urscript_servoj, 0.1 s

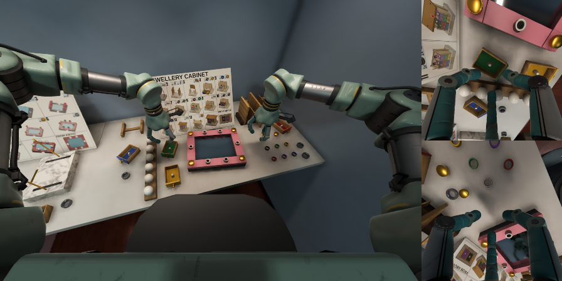R joints 92 40 -98 93 -122 100 78, 541 -225 905, 3 -1 -100, -58 81 -3, 46, tips 0 -31 146, 26 16 146, -27 15 147. L joints 110 33 -127 99 -97 73 -88, 512 202 902, 0 0 -100, -56 -83 0, 46, tips 0 31 147, 27 -15 147, -26 -15 146. Torso joints 348. Base. Head 0 50. Camera 104 0 1377, 64 0 -77, 0 -100 0
servoj([1.5982, 0.6907, -1.7035, 1.6315, -2.1277, 1.7372, 1.3550]) # right
rq_move(173) # right
set_thumb([0.000, -0.031, 0.146]) # right
set_index([0.026, 0.016, 0.146]) # right
set_middle([-0.027, 0.015, 0.147]) # right
servoj([1.9159, 0.5797, -2.2192, 1.7283, -1.6845, 1.2818, -1.5326]) # left
rq_move(173) # left
set_thumb([0.000, 0.031, 0.147]) # left
set_index([0.027, -0.015, 0.147]) # left
set_middle([-0.026, -0.015, 0.146]) # left
set_torso([0.348])
set_base([0.000, 0.000, 0.0000])
set_head([-0.0014, 0.8726])

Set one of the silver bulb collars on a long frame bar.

servoj([1.6140, 0.6833, -1.7371, 1.4803, -2.0737, 1.6880, 1.0119]) # right
rq_move(174) # right
set_middle([-0.026, 0.015, 0.147]) # right
servoj([1.9408, 0.6855, -2.2326, 1.8375, -1.7425, 1.2919, -1.3098]) # left
set_middle([-0.027, -0.015, 0.146]) # left
set_base([0.000, 0.000, -0.0004])
set_head([-0.0040, 0.8722])
